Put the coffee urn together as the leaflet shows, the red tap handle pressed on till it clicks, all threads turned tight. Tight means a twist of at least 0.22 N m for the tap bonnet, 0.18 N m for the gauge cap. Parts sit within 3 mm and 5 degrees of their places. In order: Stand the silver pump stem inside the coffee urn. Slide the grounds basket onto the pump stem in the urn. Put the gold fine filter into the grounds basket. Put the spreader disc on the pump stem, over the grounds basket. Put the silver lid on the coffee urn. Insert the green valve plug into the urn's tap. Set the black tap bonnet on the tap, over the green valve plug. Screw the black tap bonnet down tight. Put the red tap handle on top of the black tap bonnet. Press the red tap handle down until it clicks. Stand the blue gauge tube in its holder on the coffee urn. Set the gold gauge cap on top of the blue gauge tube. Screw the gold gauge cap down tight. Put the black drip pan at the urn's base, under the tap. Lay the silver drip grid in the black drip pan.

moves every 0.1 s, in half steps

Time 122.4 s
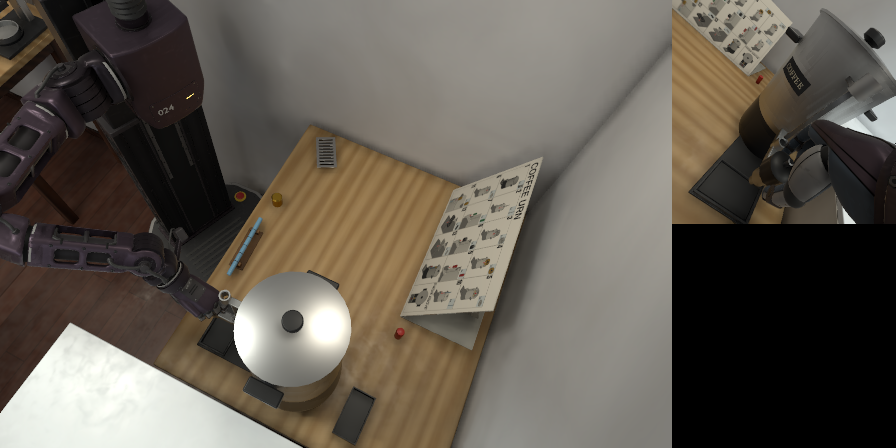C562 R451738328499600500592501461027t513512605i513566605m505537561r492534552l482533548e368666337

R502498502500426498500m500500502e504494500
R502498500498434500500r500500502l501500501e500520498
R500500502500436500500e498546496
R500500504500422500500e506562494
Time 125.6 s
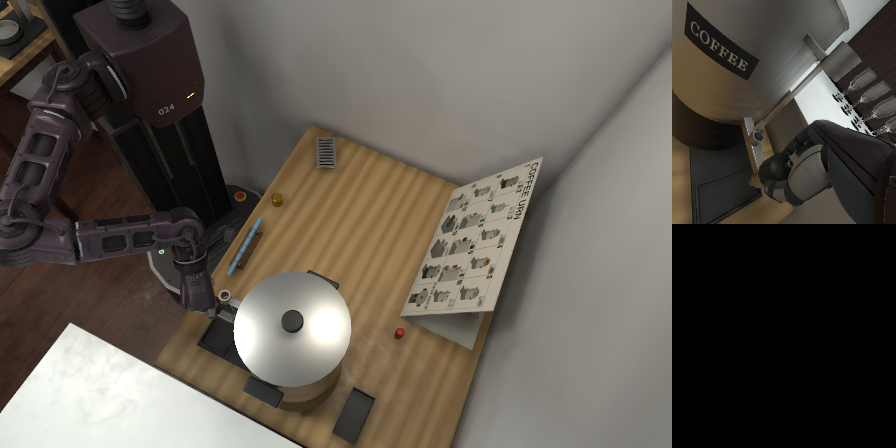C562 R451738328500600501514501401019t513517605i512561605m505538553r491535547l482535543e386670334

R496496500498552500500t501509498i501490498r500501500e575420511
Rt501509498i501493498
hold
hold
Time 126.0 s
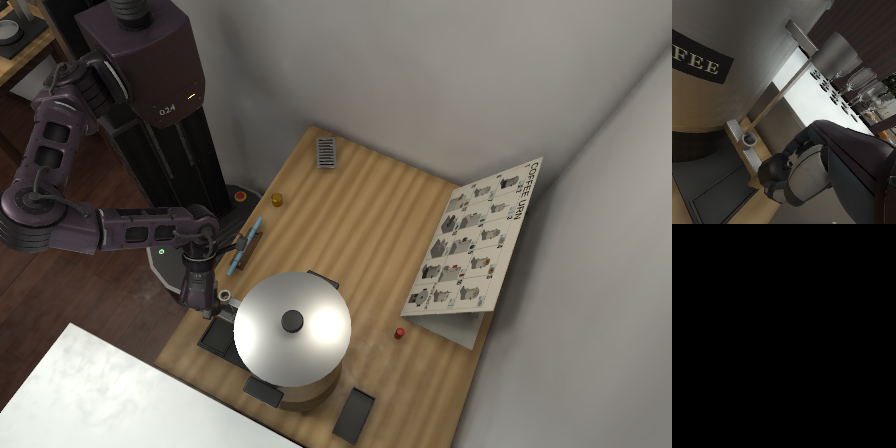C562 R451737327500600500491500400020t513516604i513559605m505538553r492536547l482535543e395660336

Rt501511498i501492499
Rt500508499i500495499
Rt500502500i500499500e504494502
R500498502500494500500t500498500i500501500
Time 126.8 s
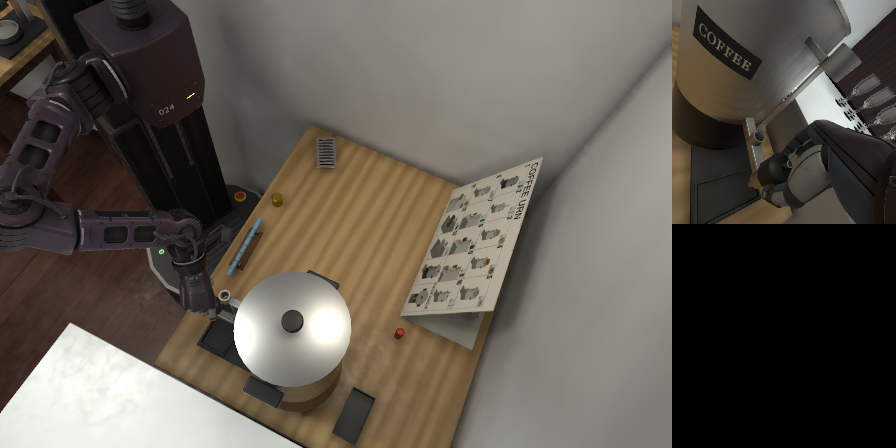C562 R451738327500600500535500406026t513512605i513564605m505538553r492536547l482535543e388659336

R500500504500386500500t499500500i500502500m500499506r500497503l500499503e378560504
R500498502500388500500m500498506r500498505l500499505e400544510
R500498502500398500500m500500505r500499503
R502498504500410498500m500500504r500500502
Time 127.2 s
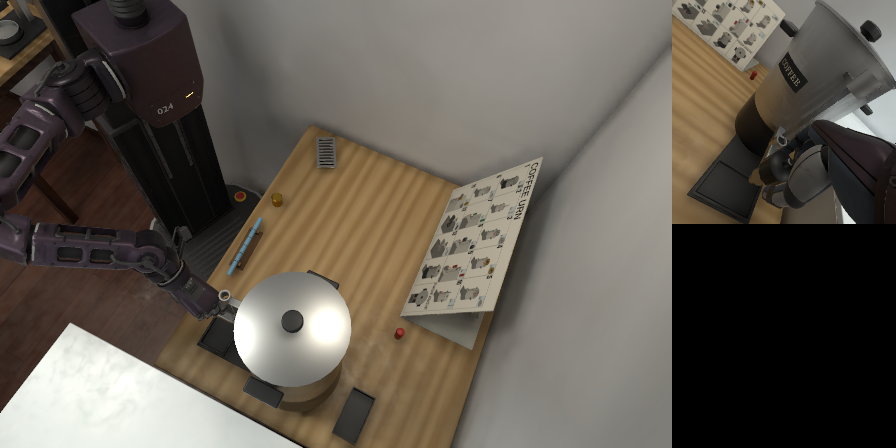C562 R450738328498600500589501455026t513512605i513565605m505536560r492534552l482533547e370666337

R504498504500420498500r500500502l500500501
R502498502500430498500l500500501e500488502
R502498500500434500500r500500502l500500501e502520498
R502498502500434500500m500500501r500500502l500500501e498548496
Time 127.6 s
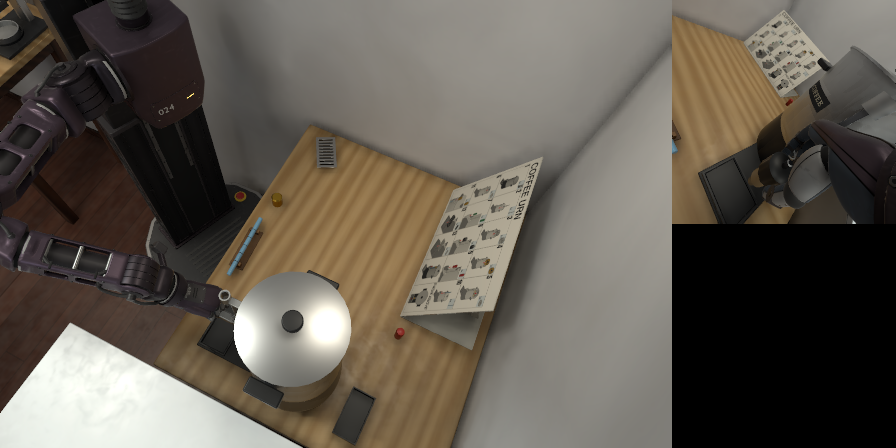C562 R451737327499600500600501501026t513512605i513565605m505536562r492533554l482533549e369665337

R500500504500422500500e504564494
R498500506500406500500l501499501
R500498506502406498500
R502498506502418498500
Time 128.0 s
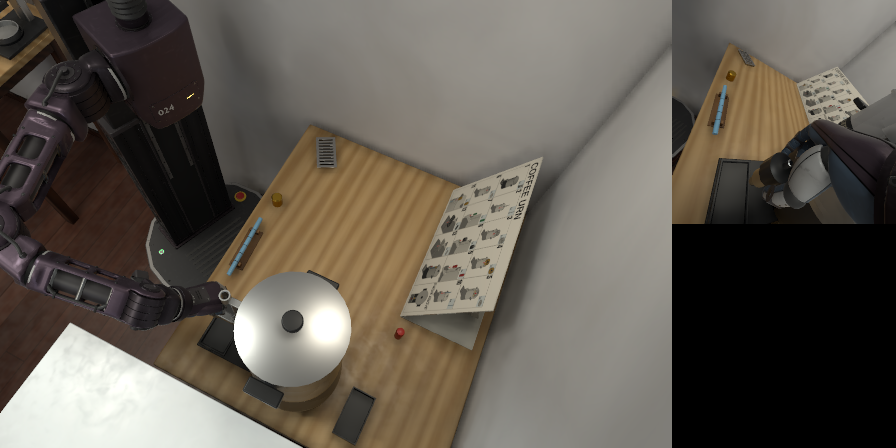C562 R451737328500600500582500557026t513512605i513565605m505536562r492533555l482533550e373675336

R502500506500446498500
R500498504
R498498502498494500500
hold
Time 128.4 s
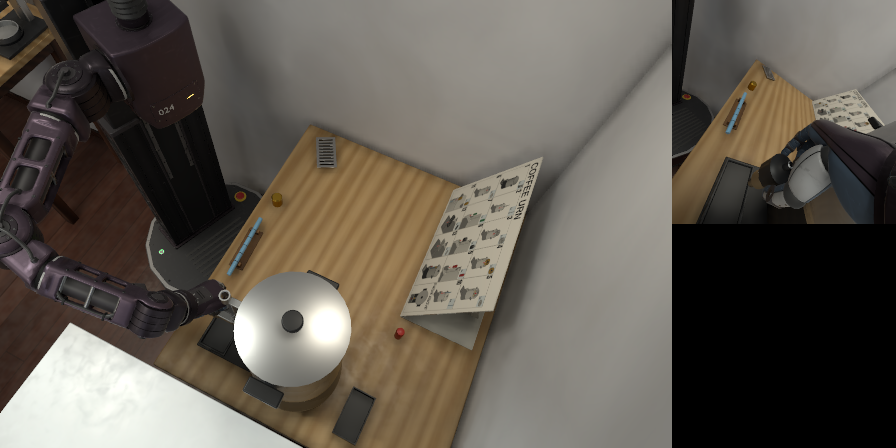C562 R451737328500600500571500571026t513512605i513565605m505536562r492533555l482533550e378677335

hold
Rt500505500i500495500
hold
Rt500505500
R500500504500504500500t500505500i500496500
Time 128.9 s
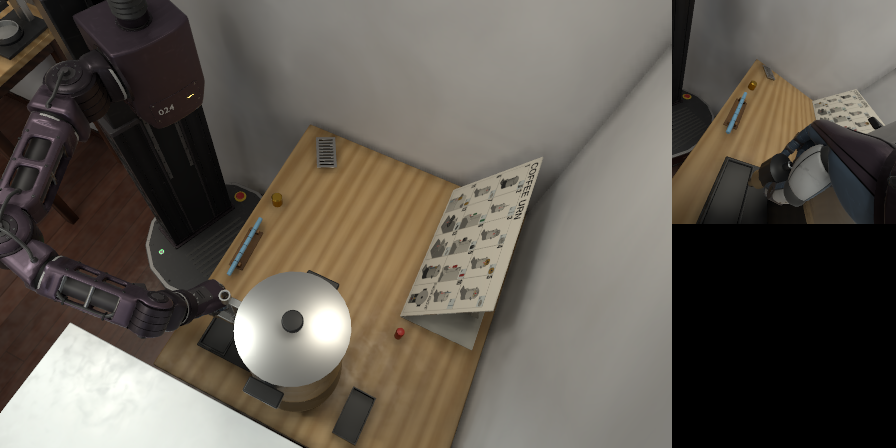C562 R451737328500600500571500571021t513516605i513562605m505536562r492533555l482533550e378677335

R500500502500524500500t500504499
R500500502500550502500t501511498i501490498m500500498r500501498l500501499
R500500502500574502500t502517496i502485496m500500497r500500497l500500498
R500500500498590500500i502484496l501500498
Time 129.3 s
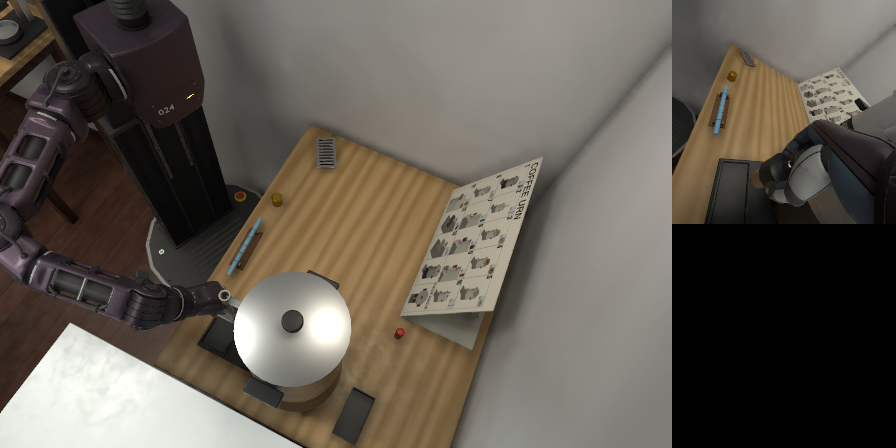C562 R451738328499600500589501546018t512518604i513560605m505536561r492534554l482533549e372676336

R500498502500578498500t502518495i502483495m500500497r500500498l501500498
R500498502500552498500i502482495m500500497r500500498l501500498
R502498502500532500500t502517496i502483495r500500498l500500498
R502498502500528500500t502510498i501489498m500500497r500500498l500500498e498480502
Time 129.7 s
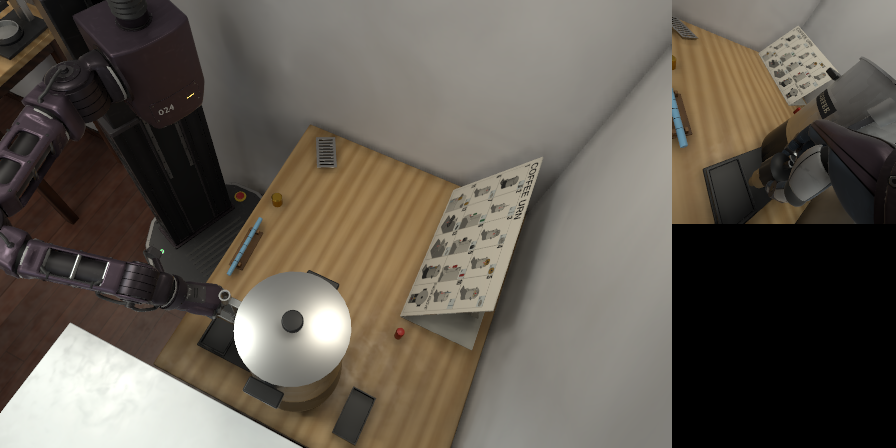C562 R451738328500600500600501507018t512518604i513560605m505536557r492533551l483533546e367673337

R500498502500526500500t502507499i501493499r500500498l500500498
R500498502500526500500m500500498r500500498
R500498502500526500500m500501498r500501498l500501499
R500498502500526500500l500501499
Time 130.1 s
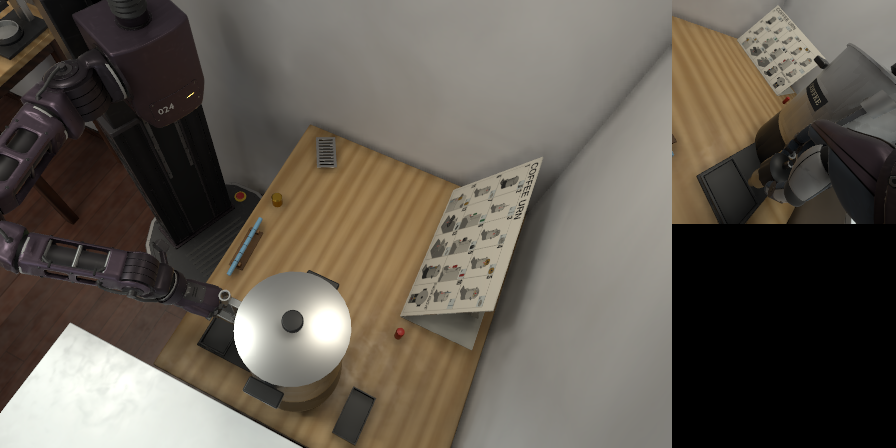C562 R451737328500600500599500489019t512517604i513561605m505537554r492534549l482533544e366671337

R500500502500530500500
R500500502500548502500
R500500502500570502500
R500498500500590500500t502507499i500492498r499501499l500501499
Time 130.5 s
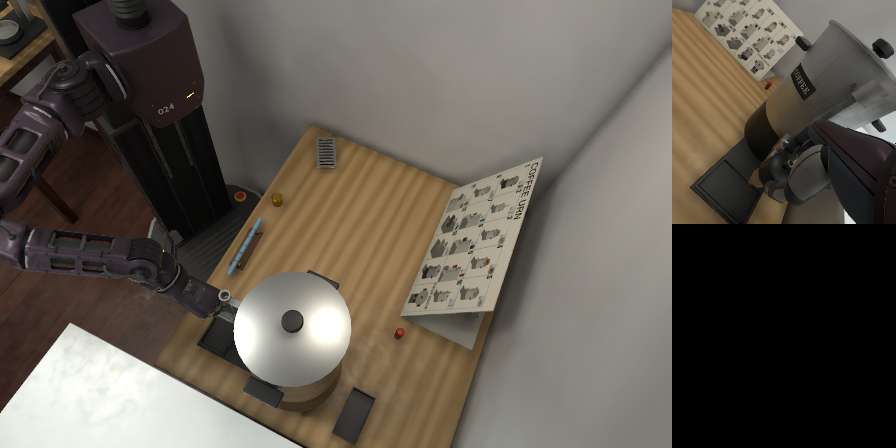C562 R451738328499600500591501458019t513518604i513561605m505537553r492534548l482534544e366672337

R500498500498604498500t502508499i500491498
R500498500498608498500t501507499e561512486
R500498500498606498500i500492499r500501500
R500498502500598500500t501509498i501490498
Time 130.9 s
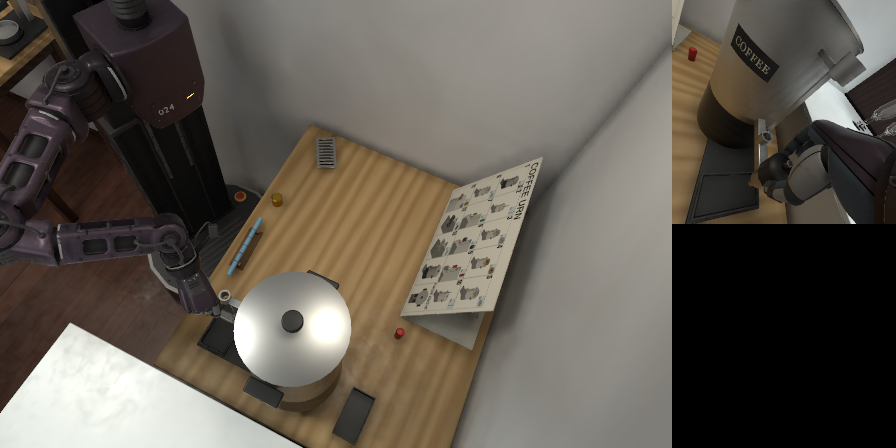C562 R451737327500600500541500409019t514517605i513560605m505537553r491535547l482535543e377675335

R498500502500588500500t500508499i500493499m500501499e608414497
R498498500498570502500t501509498i501492498e603400508
R496496500498546502500t501511498i501490498e565434510
Rt501508499i501493499
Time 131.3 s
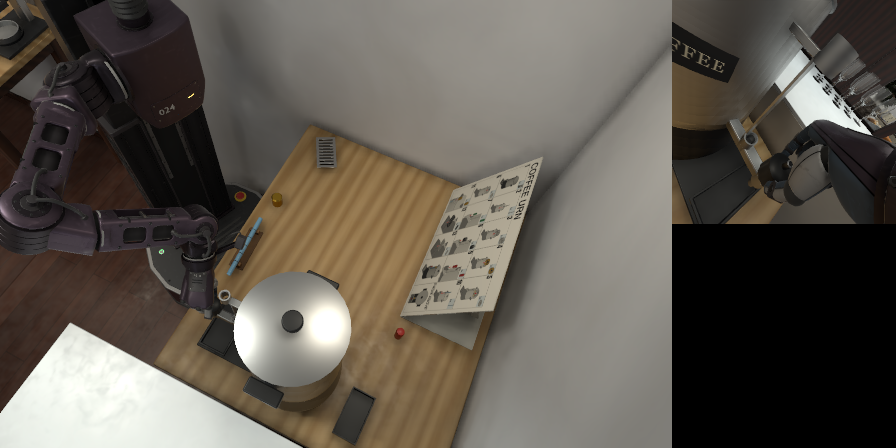C562 R451738328500600500496500400020t513517605i513560605m505538553r491536547l482535543e395660336

hold
R498498500t501509498i501492498
Rt500513497i500491498
Rt500507499i500495499
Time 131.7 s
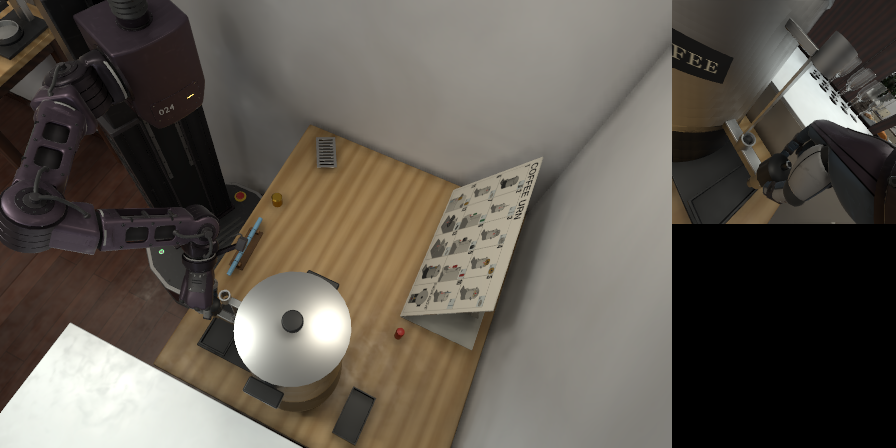C562 R451738327500600500491500400020t514516605i513559605m505538552r491536547l482535543e396660336

Rt500501500i500500501e502492502
R498500502500490500500t500498500i500502500
R500500502500466500500t500496500i500504500e476490500
R500500502500436500500t500496500i500505500
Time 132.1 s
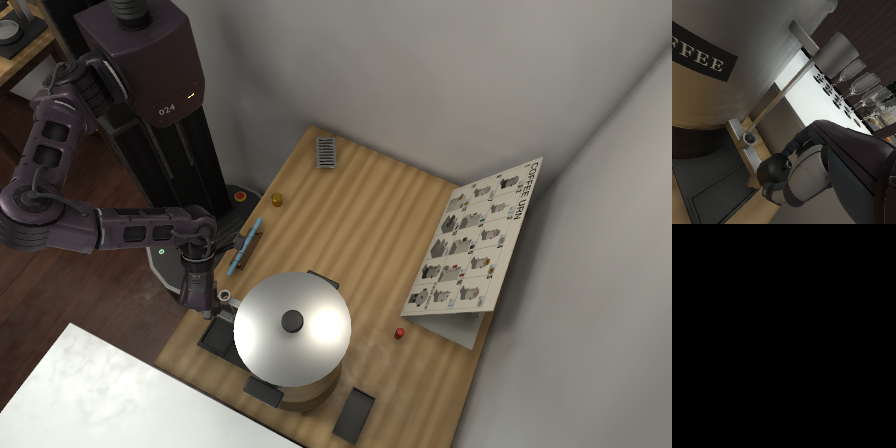C562 R451738327500600500501500400024t514514605i513562605m505538552r491536547l482535543e394659336

R502500504502410500500e410516496
R502498506502394500500t500499500m500499504r500499503l500499501e386544499
R500498504500386500500t499501500i500501500m500498506l500498505e378560506
R500498502500388498500m500498506r500497504l500499503
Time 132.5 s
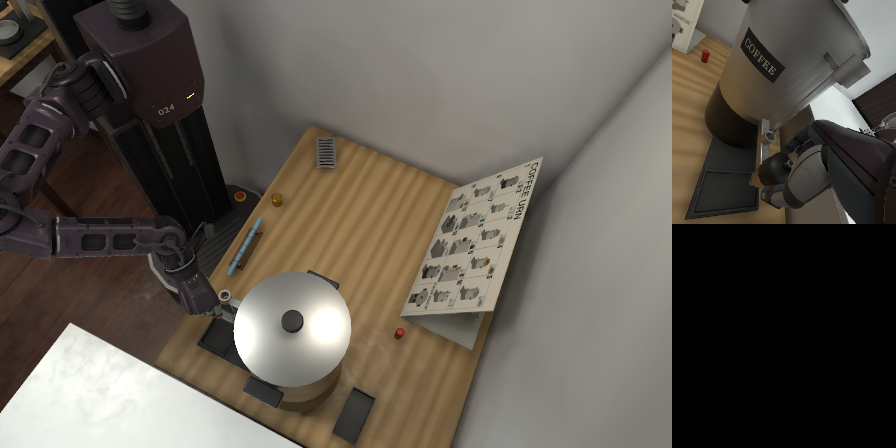C562 R451738328499600501564501423027t514511605i513565606m505537556r492535550l482534544e375665336

R500498502500400498500m500500505r500499505l500500502
R502498504500412498500m500500504l500500501
R502498504500422498500r500501503e496480504
R502498500500430498500l500500501e502500500
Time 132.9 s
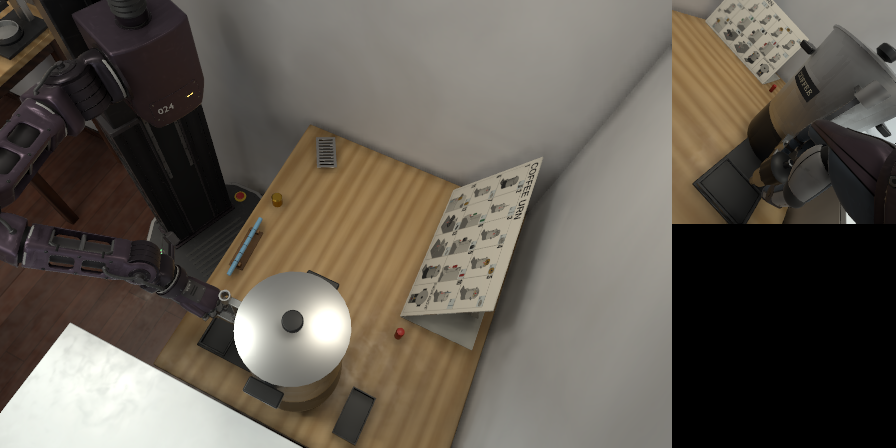C562 R451738328499600500597501476026t513512605i513566606m505536561r492534554l481533547e369664337

R502498500500434500500r500500501l501500501e498528498
R502500502500434500500l501500501e498550496
R500500506500418500500l500500501e506566494
R500498506500406500500l500500501
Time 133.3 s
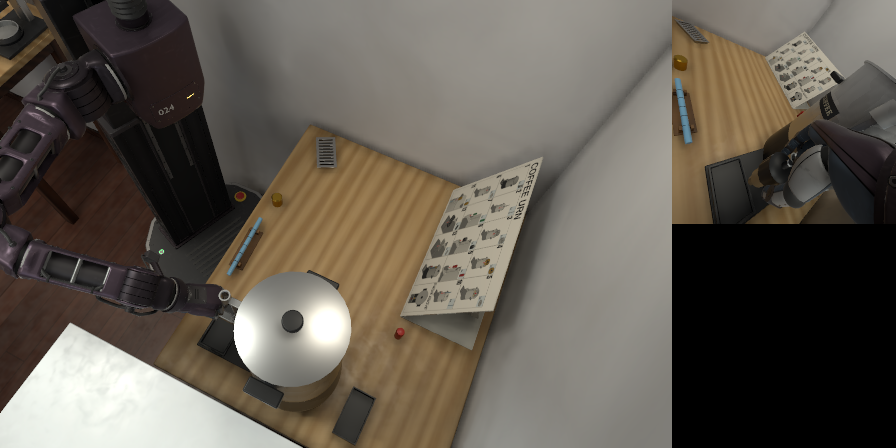C562 R451738327499600500597501524026t513512605i513566606m505536562r492534555l482533548e369672337

R500498506502408498500l500500501
R502498506500422498500l500500501
R500500504500452500500
R500498504500478500500
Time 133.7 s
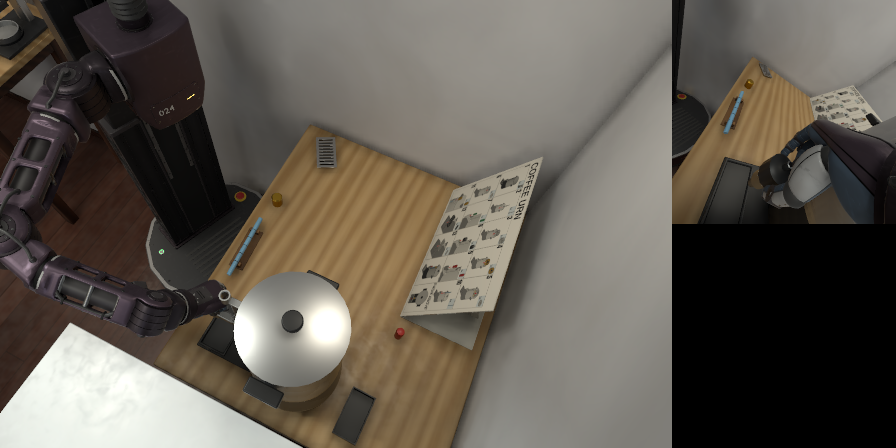C562 R451738328500600500572500570026t513512605i513566606m505536562r492534555l482533549e378677335

Rl501500501
hold
hold
Rt500505500i500495500
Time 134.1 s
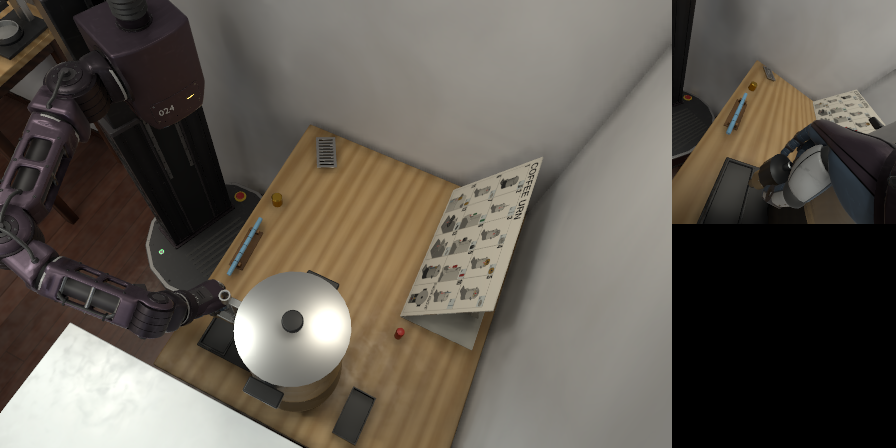C562 R451737328500600500570500571026t513512605i513565606m505536562r492534555l482533550e378677335

R500500502
Rt500505500i500495500
R500500502498506500500t499500500i500494500
R500500502498526500500t500505499i500494499
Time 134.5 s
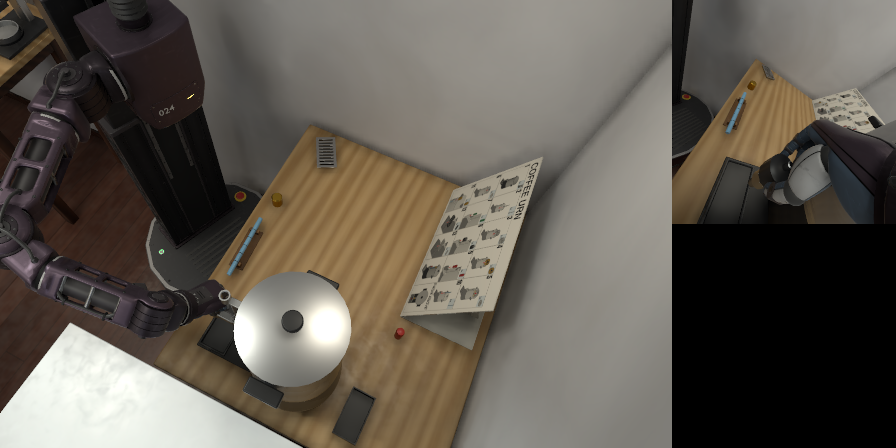C562 R451738328500600500573500569021t513515605i513561606m505536562r492534555l482533550e378677335

R500500502500550500500t500513497i501488497m500500498r500500498l500500498
R500500500500574500500t502520495i502482494m500500497e450480509
R500498500498590500500t503520495i503481494r500500497l500500498
R500498500498592500500t503520495i502480494m500500497l500500498
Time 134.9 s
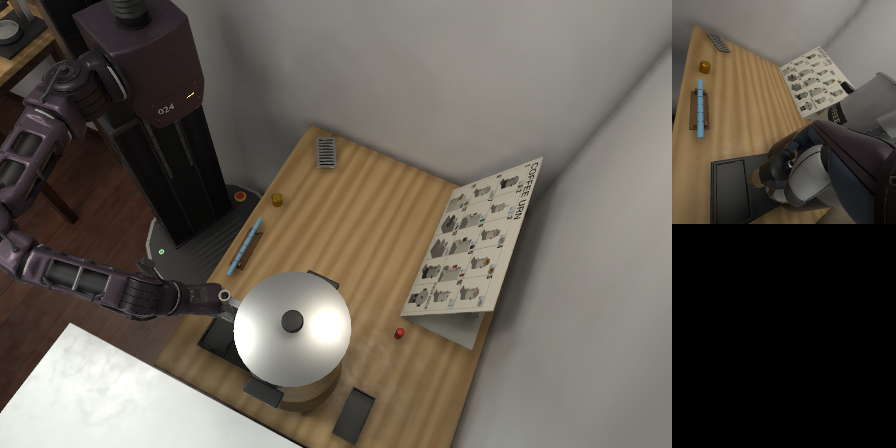C562 R451738328499600499597501523018t512518604i514560605m505536559r492534553l482533548e370674336

R500498502500586500500t503519495i502479494r500500498
R500498502500578500500i502480494m500500497r500500498l501500498
R500498500500580500500r500500498
R498498500500586498500
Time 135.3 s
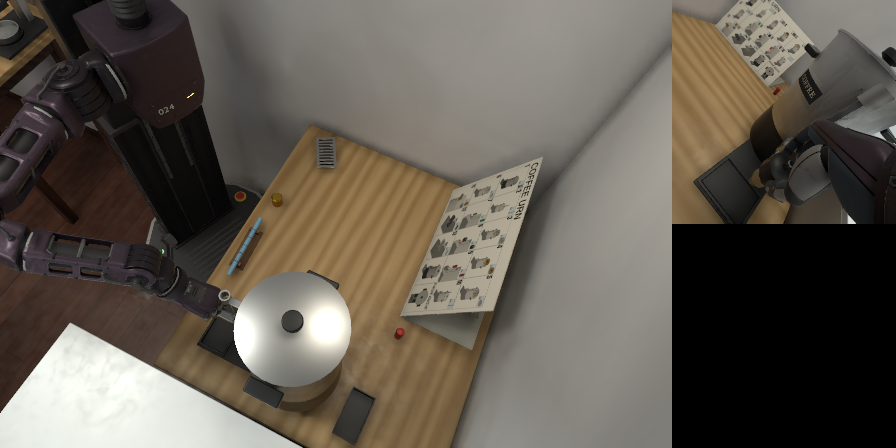C562 R451738328499600500597501476017t512518604i513560605m505536556r492534551l483533546e366671337

R500498500498594498500m500500498r500500498l500500498
R500498500498602500500
R500498500498608500500e561514486
R500498500500608500500m500501499r500501499l500501499
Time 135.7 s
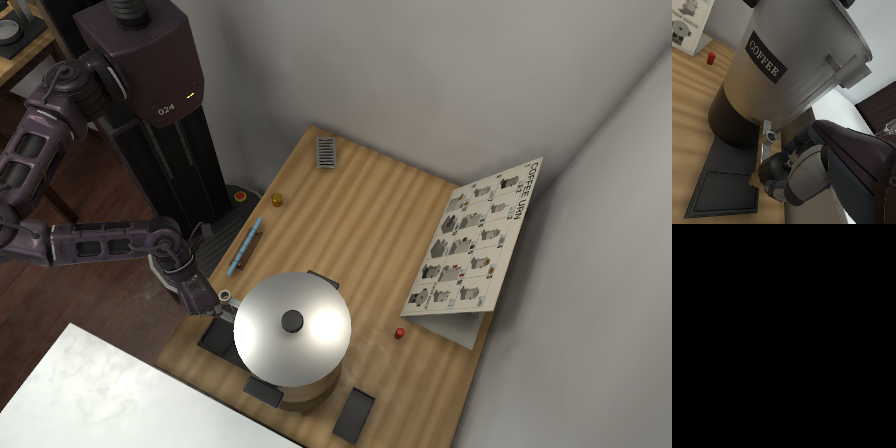C562 R451738328500600500551500414018t513518604i514560605m505536554r492534549l482533544e372674336

R500498502500600500500
R498498502500588500500
R498496500498574500500m500501499r500501499l500501499e609396507
R496496500498550502500e577424511
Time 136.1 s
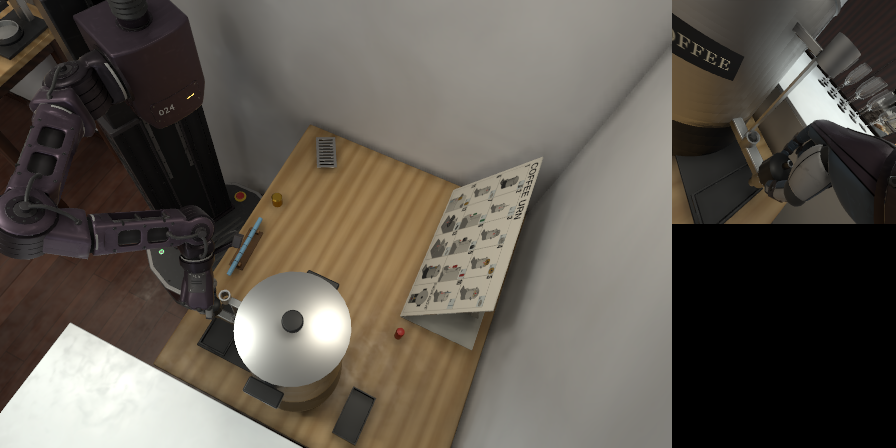C562 R451738327500600500496500400018t513518604i514559605m505538553r492535548l482535543e391664335

R498496500498524502500
R498496500500506500500
Rt503520495r499501499
hold
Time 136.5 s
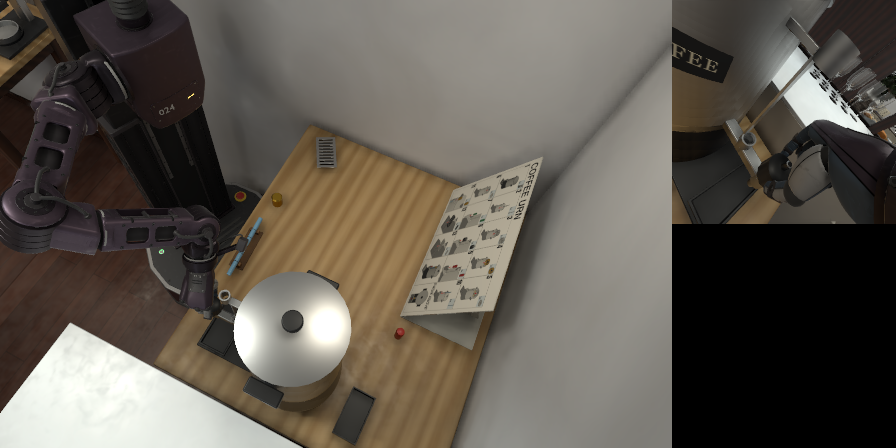C562 R451738327500600500491500400019t514517604i514558605m505538553r492536547l482535543e396660336

R500498504
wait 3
R500498502t502516496i501486496
R498498502500496500500t500505499i500495499e500490502
R498498502500476500500t500499500i500501500e484486501
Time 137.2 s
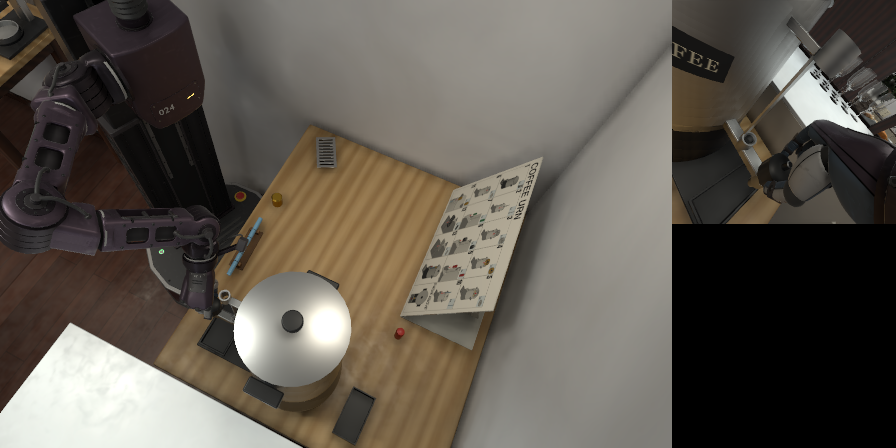C562 R451738327500600500492500400020t514516604i514559605m505538553r491536547l482535543e396660336

R500498502500450500500t500497500i500503500
R500498502500420500500t500495500i501505500
R500500504500398500500t499496500i500505500m500499504r500500503l500499503e392536497
R500500506500386500500t498499500i499504500m500498506r500499503e380560504
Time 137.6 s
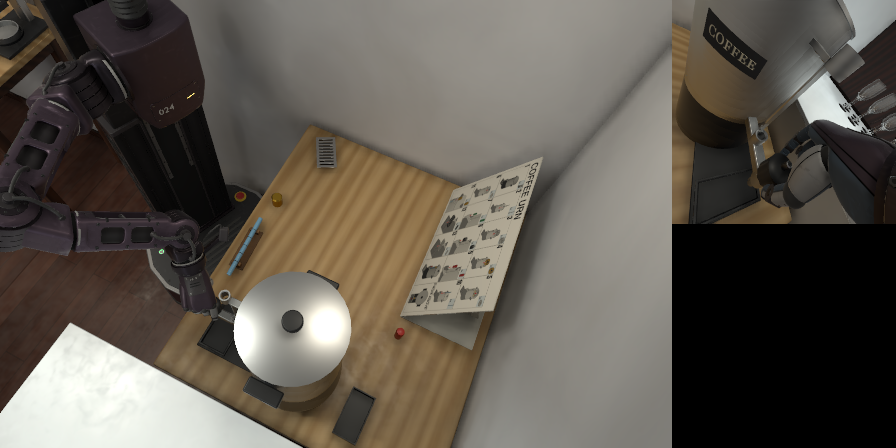C562 R451738328499600500540501409027t514511605i514564605m505538554r491536548l482535543e383661336

R500498502500386498500m500499506r500498506l501498505e392554511
R502498502500396498500m500500505r500500503l500500503
R502496502500408498500t500501500m500500504r500500503l500500502
R502498504500418500500l500500501
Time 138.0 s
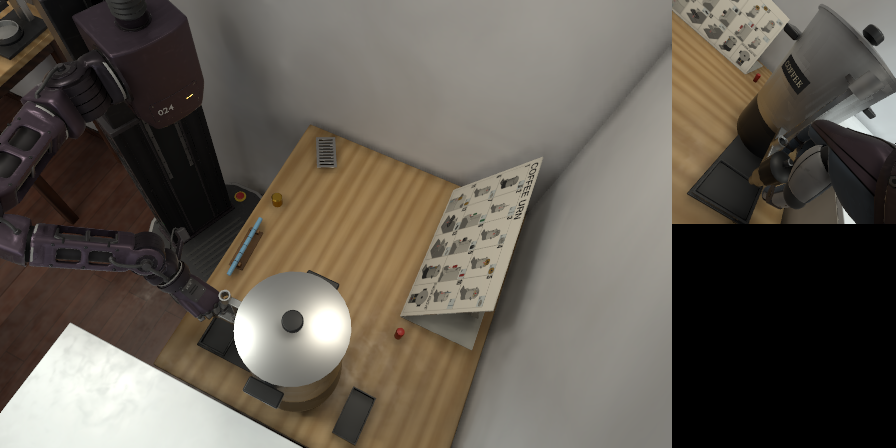C562 R451738328499600500587501451027t513512604i513566605m505537560r491535552l482534548e369666337

R502496502500426498500r500500502l500500501e500482502
R502498500500434498500e502514498
R502500502500436500500r500500501l500500501e498542496
R500500504500424500500e504564494
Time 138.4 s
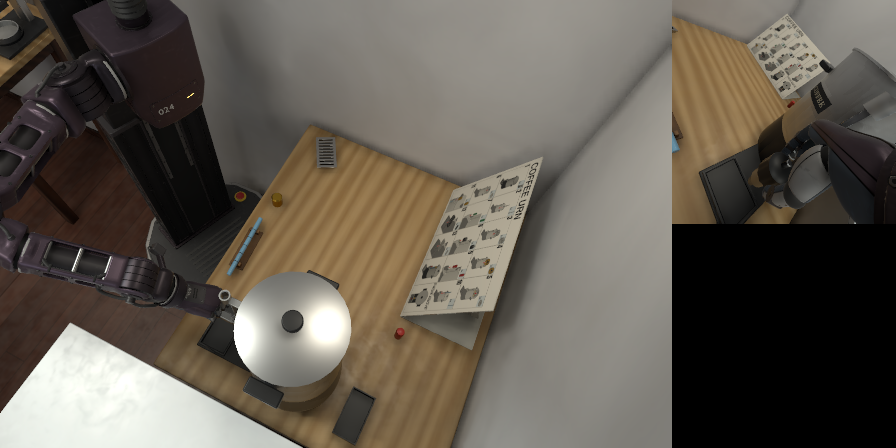C562 R451738327499600500600501504026t513512604i513566605m505536562r491535554l481534549e369667337

R500500506500408500500r500499501
R500498506500404498500
R502498506500416498500
R500498504500440500500
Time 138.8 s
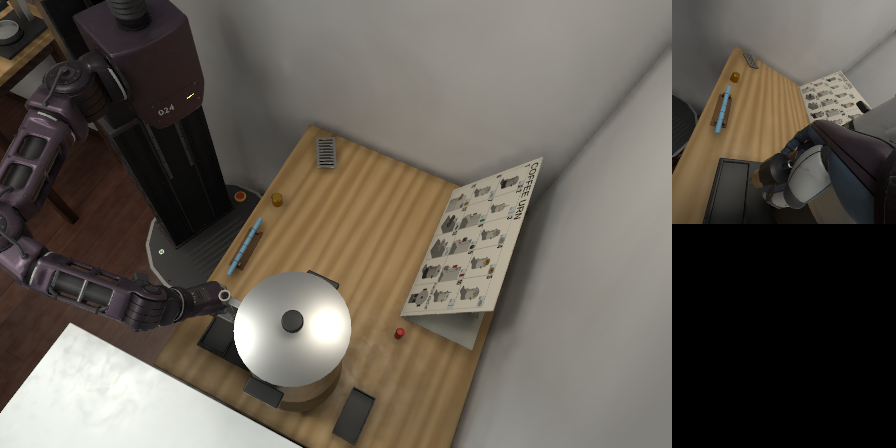C562 R451738328500600500580500560026t513512604i513566605m505536562r491534555l481534549e375676335

R500498504500468500500
hold
hold
hold
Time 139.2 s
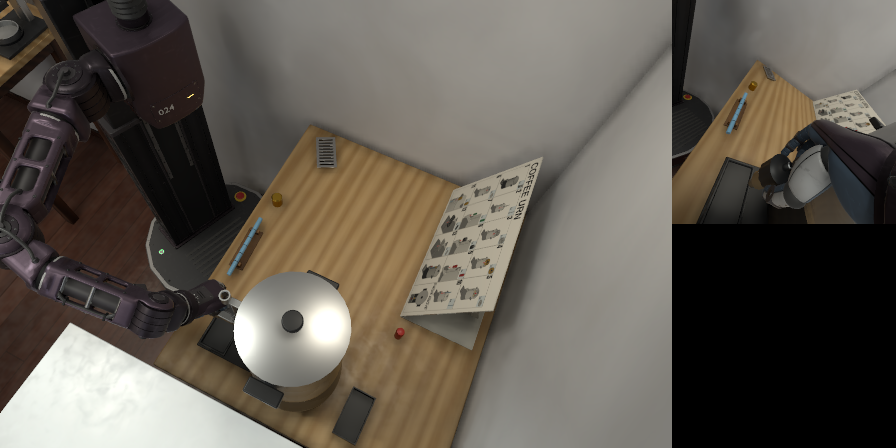C562 R451738328500600500570500571026t513512604i513566605m505536562r491534555l481534549e378677335

Rt500505500i500495500l501499501
hold
Rt500505500i500495500
R500500502500504500500t500499500i500495500
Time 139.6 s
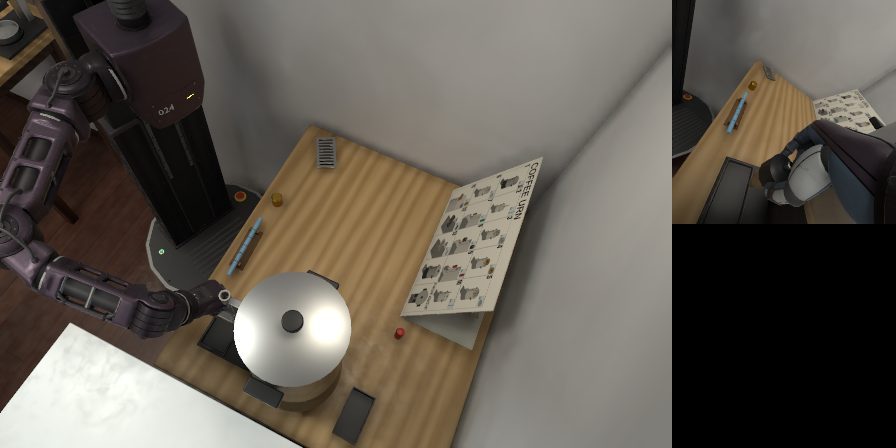C562 R451738328500600500571500571021t513516605i513561605m505536562r491534556l482533550e378677335

R500500502500524500500t500499500i500495500
R500500502500550500500t500505499i500496499
R500498500498576500500t501514497i501490497m500500498r500500498l500500498
R498500498498592502500t502521495i502483495m500500497l501500498
